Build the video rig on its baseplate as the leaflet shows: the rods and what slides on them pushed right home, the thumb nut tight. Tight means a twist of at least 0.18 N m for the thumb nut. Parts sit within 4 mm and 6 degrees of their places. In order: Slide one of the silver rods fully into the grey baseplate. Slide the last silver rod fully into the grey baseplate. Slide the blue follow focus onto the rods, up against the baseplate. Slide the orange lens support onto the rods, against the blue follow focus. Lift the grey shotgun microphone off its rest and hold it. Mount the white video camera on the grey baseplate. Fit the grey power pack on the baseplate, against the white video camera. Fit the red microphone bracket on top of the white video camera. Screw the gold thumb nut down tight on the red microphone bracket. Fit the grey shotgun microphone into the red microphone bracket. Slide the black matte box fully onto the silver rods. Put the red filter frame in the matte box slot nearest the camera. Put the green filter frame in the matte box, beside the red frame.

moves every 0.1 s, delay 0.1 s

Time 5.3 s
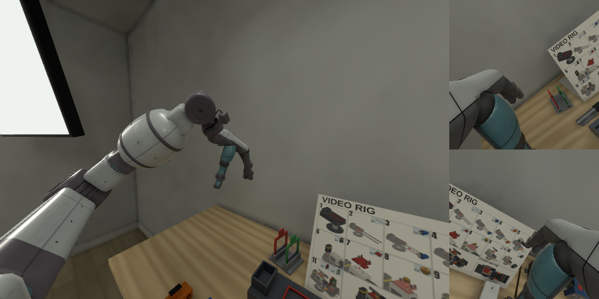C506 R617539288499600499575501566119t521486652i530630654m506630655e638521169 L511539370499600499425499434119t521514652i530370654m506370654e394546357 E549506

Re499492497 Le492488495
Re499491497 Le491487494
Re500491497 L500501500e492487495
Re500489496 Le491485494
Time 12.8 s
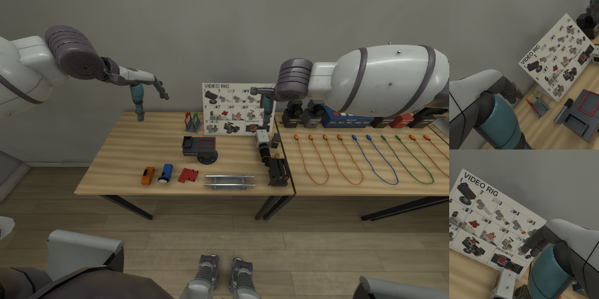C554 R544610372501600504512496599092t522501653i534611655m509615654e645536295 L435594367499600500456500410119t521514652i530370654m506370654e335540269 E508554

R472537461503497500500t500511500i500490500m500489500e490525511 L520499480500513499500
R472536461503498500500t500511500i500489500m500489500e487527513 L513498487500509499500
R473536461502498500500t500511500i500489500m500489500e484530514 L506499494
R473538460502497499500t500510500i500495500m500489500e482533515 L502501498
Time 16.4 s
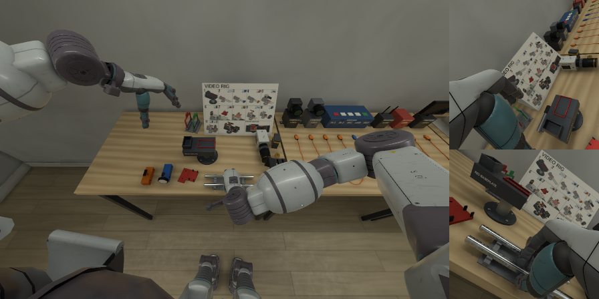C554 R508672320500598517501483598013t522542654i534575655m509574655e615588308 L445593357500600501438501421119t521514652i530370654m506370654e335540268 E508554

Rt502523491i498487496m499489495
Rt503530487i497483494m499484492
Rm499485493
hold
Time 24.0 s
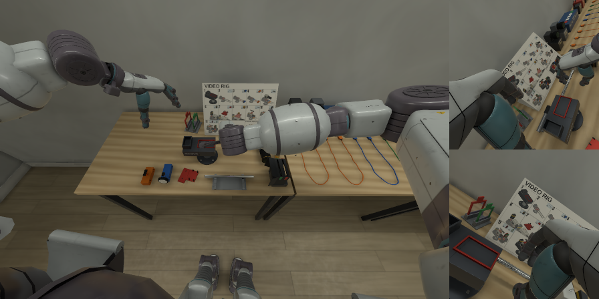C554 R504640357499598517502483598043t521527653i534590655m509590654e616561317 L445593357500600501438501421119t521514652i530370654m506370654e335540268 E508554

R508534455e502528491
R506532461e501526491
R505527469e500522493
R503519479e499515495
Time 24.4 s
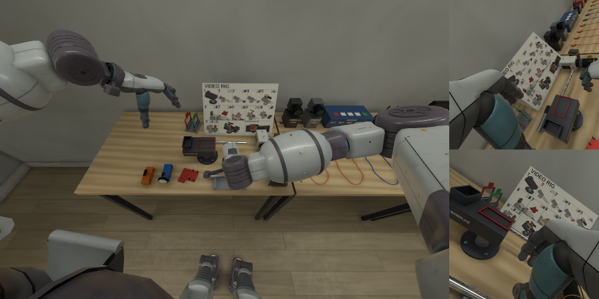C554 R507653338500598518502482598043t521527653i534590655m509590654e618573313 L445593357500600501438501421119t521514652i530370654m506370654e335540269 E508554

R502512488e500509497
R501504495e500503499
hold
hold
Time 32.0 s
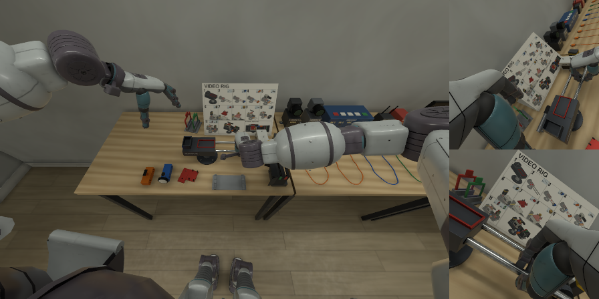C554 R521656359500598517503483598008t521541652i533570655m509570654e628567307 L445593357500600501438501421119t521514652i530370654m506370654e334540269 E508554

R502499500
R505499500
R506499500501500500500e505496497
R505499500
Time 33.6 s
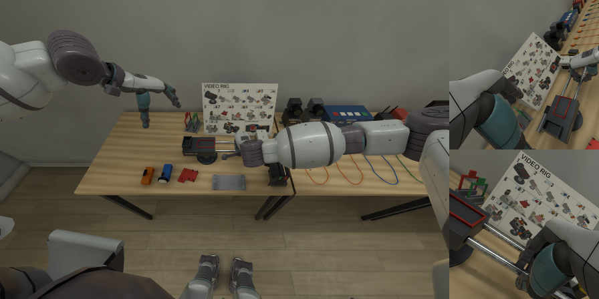C554 R521657360499598517500483598008t521541652i533570655m509570654e628567307 L445593358500600501438501421119t521514652i530370654m506370654e334540269 E508554

R498499500
R502499500
R504498500
R506499500e504496498
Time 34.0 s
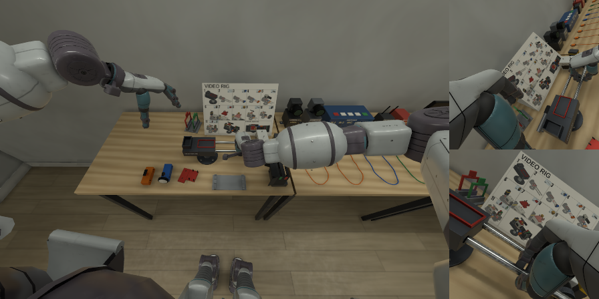C554 R521657360499599517500483599008t522541653i533570655m509570654e629566306 L445593357500600501438501421119t521514652i530370654m506370654e335540269 E508554

R505499500e502496500
R503500500
hold
hold
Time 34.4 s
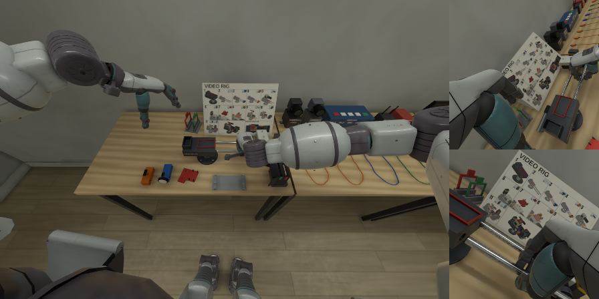C554 R523656360499598517500483598008t522541653i533570655m509570654e630565305 L445593357500600501438501421119t521514652i530370654m506370654e334540268 E508554

R496499499
R492499499
R491500499
R493500500
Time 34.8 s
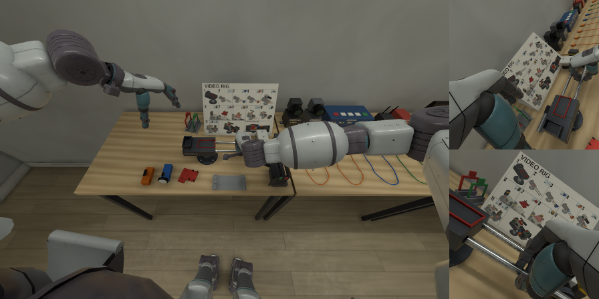C554 R521656360499598517500483598008t521541652i533570655m509569654e629566306 L445593357500600501438501421119t521514652i530370654m506370654e335540268 E508554

hold
R495499499
hold
hold
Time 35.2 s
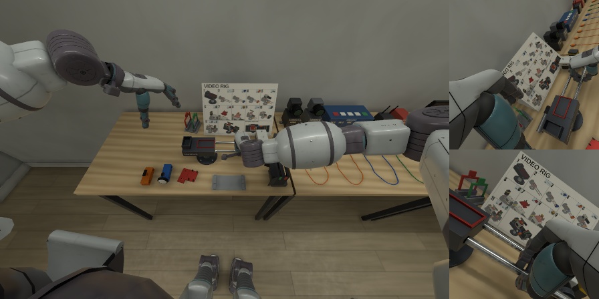C554 R520656360499598517500483598008t521541652i533570655m509570654e628566307 L445593357500600501438501421119t521514652i530370654m506370654e334540268 E508554

R498499500
R502499500
R505499500501500500500
R507499500e504496497
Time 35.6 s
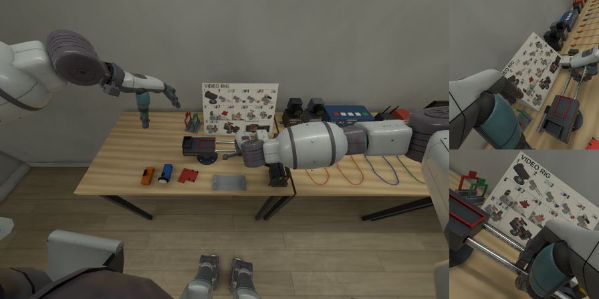C554 R521656360499598517500483598008t522541653i533570655m509569654e629566306 L445593357500600501438501421119t521514652i530370654m506370654e335540268 E508554

hold
hold
hold
hold
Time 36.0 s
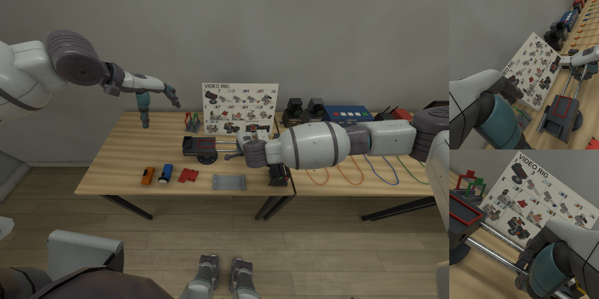C554 R523656360499598518500482598008t522541653i533570655m509569654e630565306 L445593357500600501438501421119t521514652i530370654m506370654e335540269 E508554

R497499498499500500500t503529489i498484493m499485492
R493500497
R492500497
R493500499i497486494
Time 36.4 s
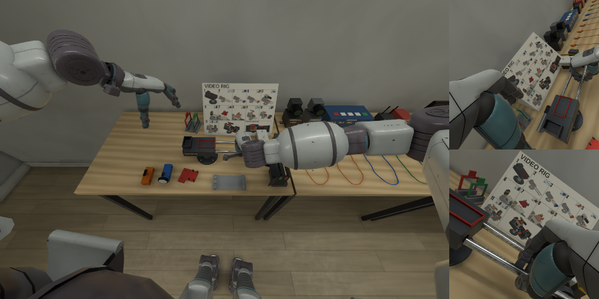C554 R521656359499598517500483598008t521541653i534569654m510570654e629566306 L445593357500600501438501421119t521514652i530370654m506370654e335540269 E508554

R494499500
hold
hold
hold
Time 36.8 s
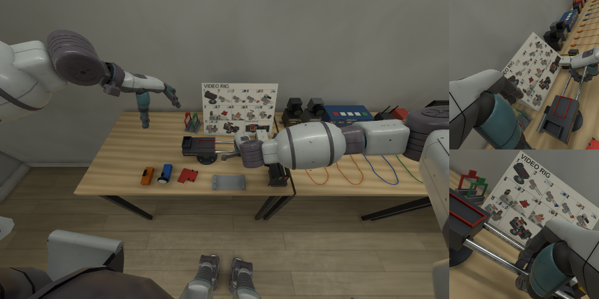C554 R520656359499598517500483598008t521541652i533569654m510570654e628566307 L445593357500600501438501421119t521514652i530370654m506370654e334540268 E508554

R499499499
R502499500
R504499500
R506499501
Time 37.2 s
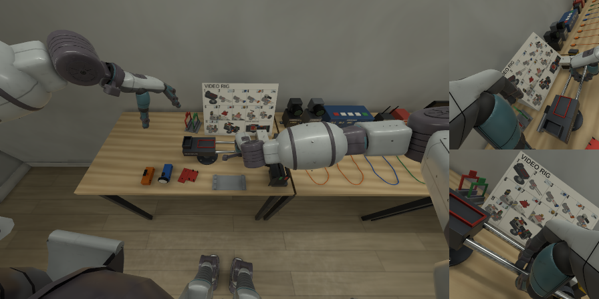C554 R521656359499599517500483599008t521541653i534569654m510570654e629566306 L445593357500600501438501421119t521514652i530370654m506370654e335540269 E508554

R506499501
R503500500
hold
hold
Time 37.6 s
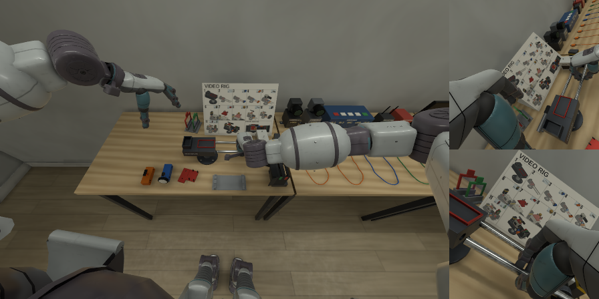C554 R523656360499598517500483598008t521541653i534569654m510570654e631566305 L445593357500600501438501421119t521514652i530370654m506370654e334540268 E508554

R496499499501502499500e493499506
R492499498500503499500
R491499499t505529489m497484491
R493500500
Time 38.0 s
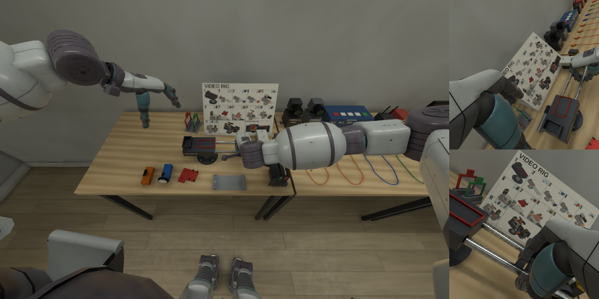C554 R521656359500598517502483598008t521541653i534569654m510570654e628566307 L445593357500600501438501421119t521514652i530370654m506370654e335540269 E508554

R496500500m499485492
Rm501487493
hold
Rt504529489m499485492
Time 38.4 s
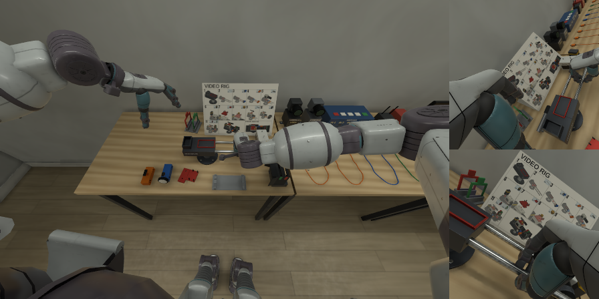C554 R520656359500598517502483598008t522541653i534570654m509570654e627567308 L445593357500600501438501421119t521514652i530370654m506370654e335540269 E508554

R498499500
R491499500
R482499501
R473499501500500499500e475505516
R467499501e470505519
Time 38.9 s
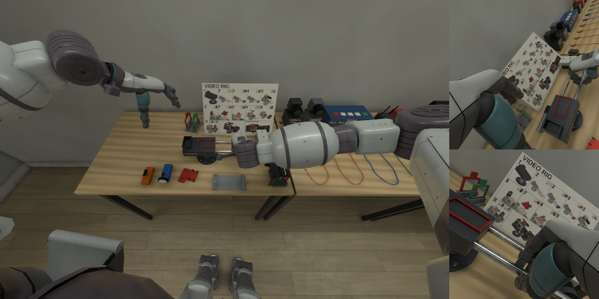C554 R516656359500599517502483598008t522541653i534570654m509570654e624568310 L445593357500600501438501421119t521514652i530370654m506370654e334540269 E508554

R468499501e472505517
R474500500e477506513
R482499500501500500500e484504509
R489499500
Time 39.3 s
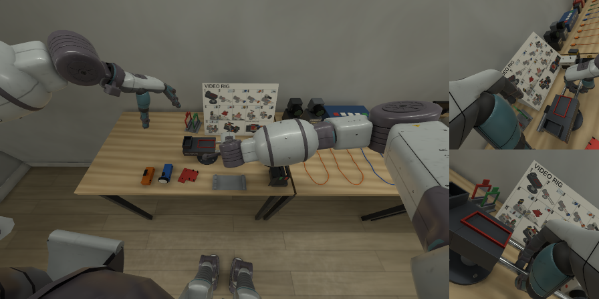C554 R504656360501599517502483598008t522541653i534569654m509570654e613570317 L445593357500600501438501421119t521514652i530370654m506370654e335540268 E508554

R495499500
hold
hold
hold
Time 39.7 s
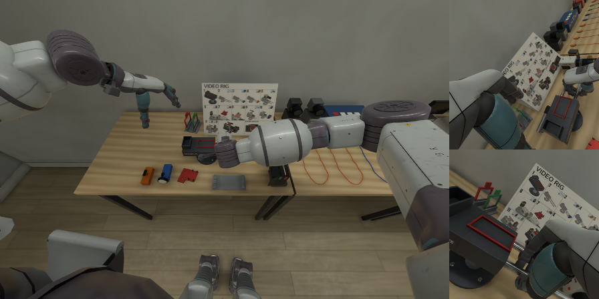C554 R501656360501598518502482598008t521541653i534569654m509570654e609571318 L445593357500600501438501421119t521514652i530370654m506370654e334540269 E508554

R497500500t502515495i499493497m499492496
Rt501500500i500500501m500499500
Rt501500500i500501500m500501500
R498499499t501500500
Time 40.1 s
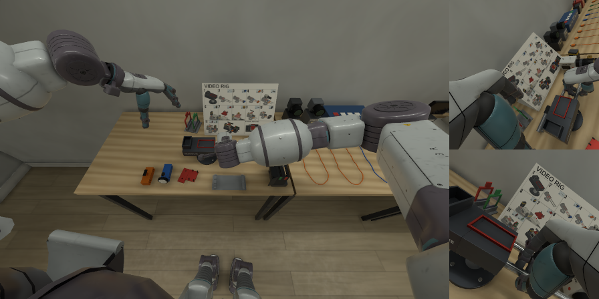C554 R501656360501598518502482598010t521539653i534570655m509570654e610571318 L445593357500600501438501421119t521514652i530370654m506370654e334540269 E508554

Ri500501499m500501499
Rt500500499i500501500m500501500
R501500500t500496500i500505500m500505500
Rt500492500i500512500m500512500
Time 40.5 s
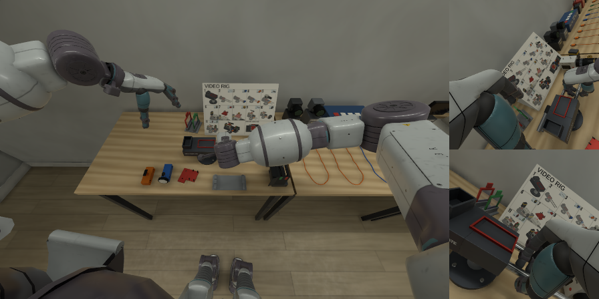C554 R500656360501598518502482598014t521538653i534572654m509572654e610571318 L445593357500600501438501421119t521514652i530370654m506370654e335540268 E508554

Rt500494500i500510500m500509500
Rt500498500i500505500
R500496500i500502500m500502500 L497500503500502500500
R500488500t500497500i500504500m500505500 L491501507500506500500
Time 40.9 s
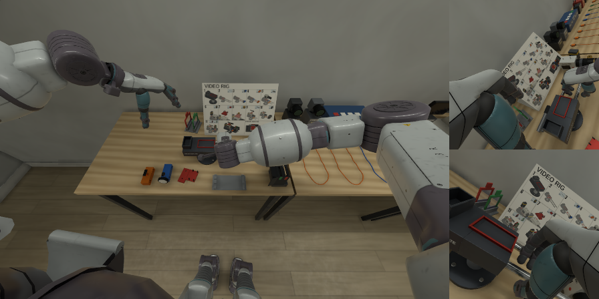C554 R501656360501598518502482598030t521531653i534582654m509582654e610571318 L445593357500600501438501421119t521514652i530370654m506370654e335540268 E508554

R500475500500499500500t500493500i500508500m500508500e503484502 L482503514500511500500
R499463500t500490500i500510500m500510500e504476504 L471505522500517501500
R495459500499498500500t500489500i500511500m500510500e504474504 L463506528500522501500
R490466497498494500500t500489500i500511500m500510500e501478504 L459508531499525500500
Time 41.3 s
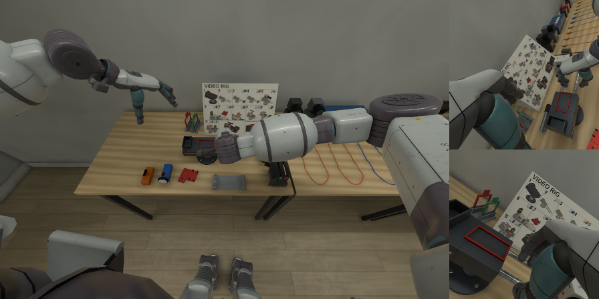C554 R500646360501598518501482598044t521526653i534590654m509590654e611565319 L437594363500600501426501432119t521514652i530370654m506370654e334540268 E508554

R484472496499490500500t500489500i500510500m500511500e499479504 L459507532500525500500
R474481493498484499500i500507500e495482506 L462507531500524501500
R463488490497477499500i500504500e490483508 L466505527500522501500
R454495487496471499500e486485510 L475505520500516501500
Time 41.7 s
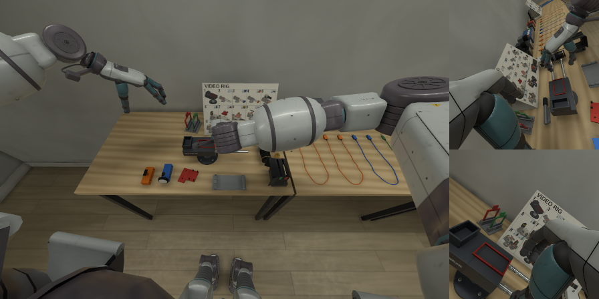C554 R493634358499599516487484598070t521512653i534603655m509603654e611557321 L421597376501600500407501463119t521514652i530370654m506370654e336541273 E508554

R449499485496467499500e481484512 L484503513500510501500
R446500485497466499500e475482514 L492500505
R445502484497465499500e468479515 L498499501
R445504484496465499500e461475516 L500500500501500501500
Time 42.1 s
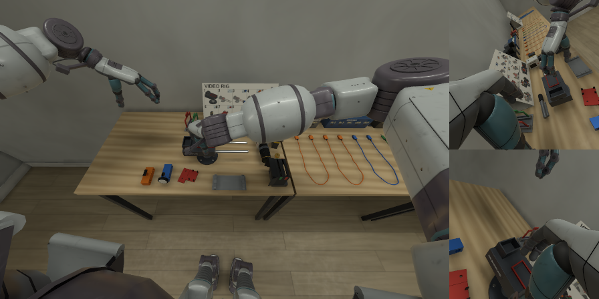C554 R472633351496599510444490582073t521511653i534604654m509605654e601549326 L413599382501600500402501480119t521514652i530370654m506370654e339542279 E508554

R445507485496466499500e452472516
R446516486497467498500 L500501500
R449523487498468498500
R456525488498473498500
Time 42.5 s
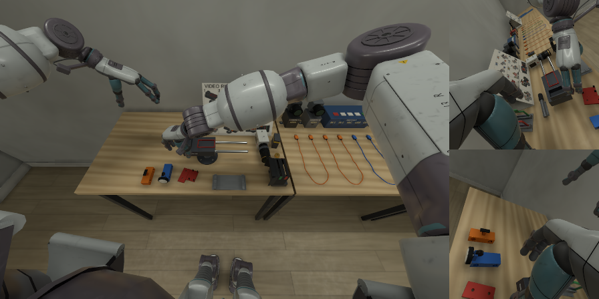C554 R449636345497600503411496545073t521511653i534604654m509605654e581538334 L413599383500600501402500480119t521514652i530370654m506370654e339542279 E508554

R464523491498478498500e445489506
R469523493499482499500e461513503
R475528493500485499500e478539503
R482530496500488499500e491552500
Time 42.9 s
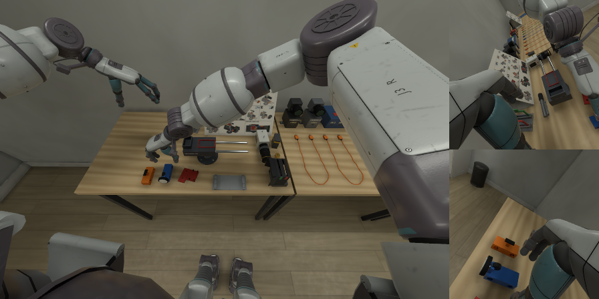C554 R433647340500600500401500512073t521511653i534604654m509605654e557534337 L413599382500600501402500480119t521514652i530370654m506370654e339542279 E508554

R490528497500493500500e500552498
R496519500e505537497
R499510500500499500500e504519498
hold
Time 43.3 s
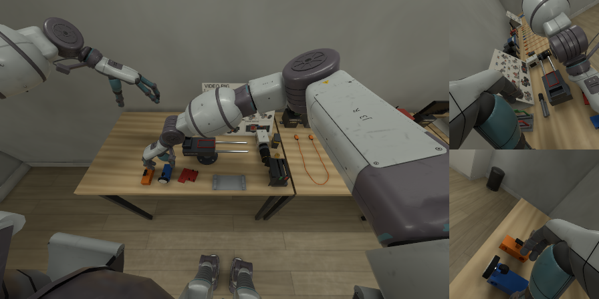C554 R427658338500600500400500500073t521511653i534604654m509605654e555553336 L413599382500600501402500480119t521514652i530370654m506370654e339542279 E508554

hold
R500500499
L500501500
Rt500503500i500499500m500499500
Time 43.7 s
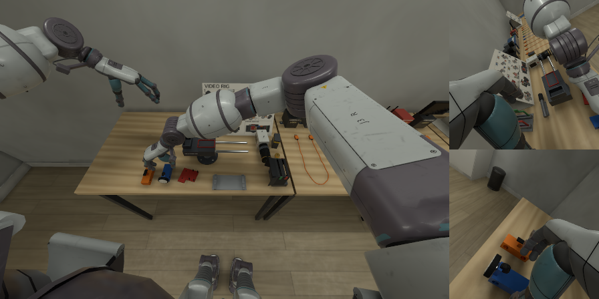C554 R427658338501600499400501500073t521511653i534604654m509605654e556554336 L413599382500600501402500480119t521514652i530370654m506370654e339542279 E508554

R500506500t500506500i500496500m500496500e503512498
R499515500500501501500t500507500i500495500m500495500e506528496
R500524500i500495500m500495500e508542493
R500528501t500504500i500495500m500495500e509550489
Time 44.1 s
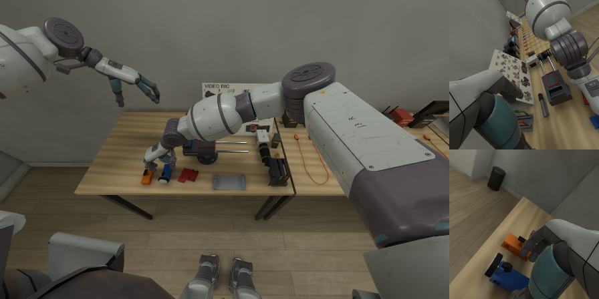C554 R427661338500600499400500500064t521516653i534601655m509601654e557560335 L413599382500600501402500480119t521514652i530370654m506370654e339542279 E508554

R501524502t500503500i500495500m500495500e507543488
R500518500t500503500i500495500m500495500e504530491
R500509500501500500500t500503500i500495500m500495500e502515495
Rt500503500i500495500m500495500e500507498
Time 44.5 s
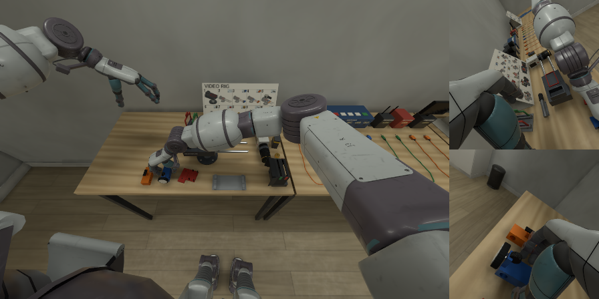C554 R427671338500600499400500501054t521520653i534595655m509595654e559577331 L413598382500600501402500480119t521514652i530370654m506370654e338542279 E508554

Rt500503500i500495500m500495500
Rt500503500i500495500m500495500
R500501500t500504500i500495500m500495500
Ri500495500m500495500
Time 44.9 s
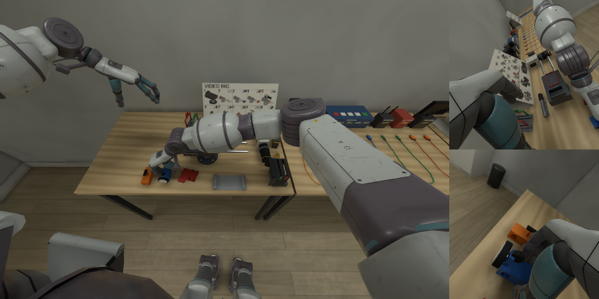C554 R427672338500600500400500501044t521524653i534588655m509588654e560579330 L413599382500600501402500480119t521514652i530370654m506370654e339542279 E508554

Rt500504500i500495500m500495500
Rt500504500i500495500m500495500
Rt500499500i500501500m500495500
Rt501508499i499496499m500497499
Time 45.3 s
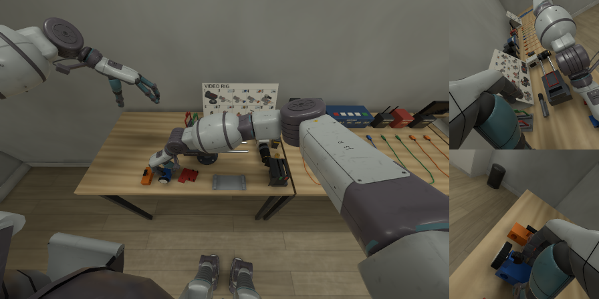C554 R427672338500600500400500501036t521527653i534583655m509583655e560579330 L413599382500600501402500480119t521514652i530370654m506370654e339542279 E508554

Rt502521495i498490497m499492496
Rt503532491i498485496m499487494
Rt503532491i498485496
Rt503532491i498484495m499485494
hold
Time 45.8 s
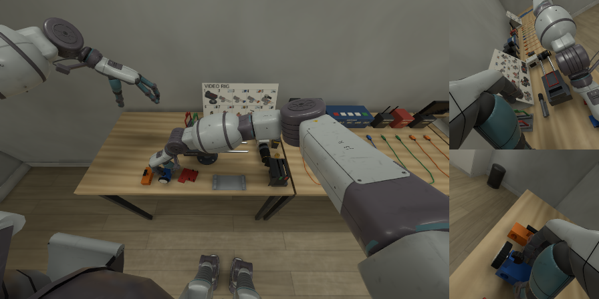C554 R427672338500600500400500501032t521529653i533582654m509581654e560579330 L413599382500600501402500480119t521514652i530370654m506370654e339542279 E508554

R500495500
R500488500m500485494
R502477501
R504466501
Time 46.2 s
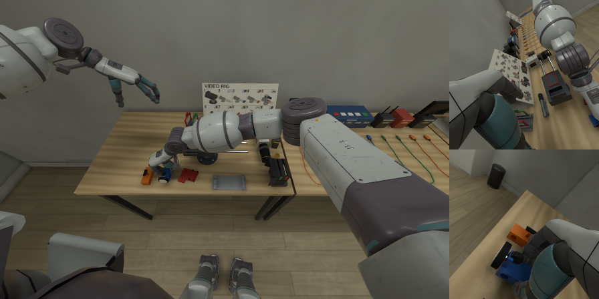C554 R427670338500600500400500501032t521529653i533582654m509581654e560578330 L413599382500600501402500480119t521514652i530370654m506370654e339542279 E508554

R508455502e513471507
R513447503e518464507
R518443505e523463505
R521446504e525466503
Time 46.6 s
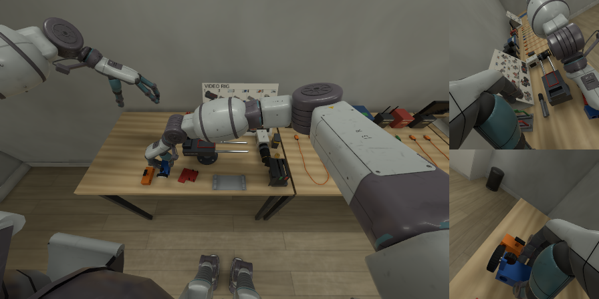C554 R431652339500600500400500501032t521529653i533582654m509581654e566567333 L413598382500600501402500480119t521514652i530370654m506370654e339542279 E508554

R525456505e527473501
R529468507e529480498
R538481510e536488494
R549490513e545493489
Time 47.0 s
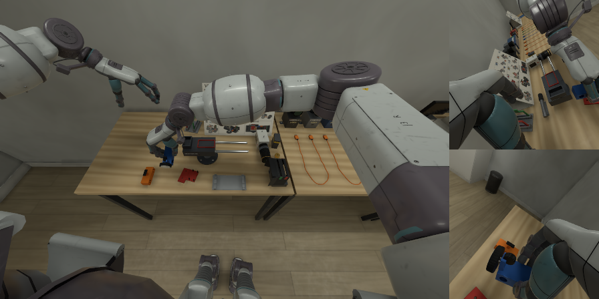C554 R441633341500600500400500500032t521529653i533582654m509581654e578555333 L413599382500600501402500480119t521514652i530370654m506370654e339542279 E508554

R558497515e550497485
R561499515e551498482
R561500515e550499479
R561500515500499499500e548500477
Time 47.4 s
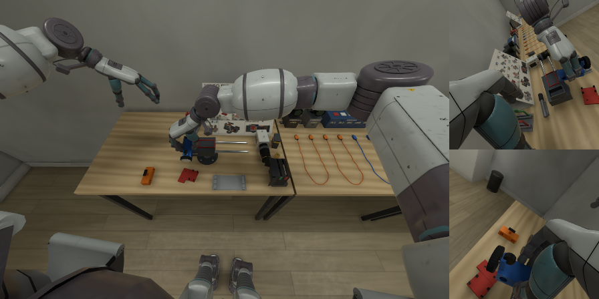C554 R464631347500600500400500500032t521529653i533582654m509581654e599553327 L413599382500600501402500480119t521514652i530370654m506370654e338542279 E508554

R561500515e546501475
R561502515e544502474
R561505516e540503473
R560508516e537505473
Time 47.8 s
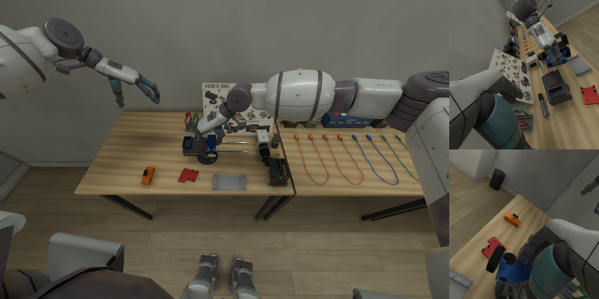C554 R490631353500600501400500499032t521529653i533582654m509581654e619553317 L413599382500600501402500480119t521514652i530370654m506370654e339542279 E508554

R560510515e534506473
R559514514e530508473
R558514515500500499500e527507474
R557513515e523506475
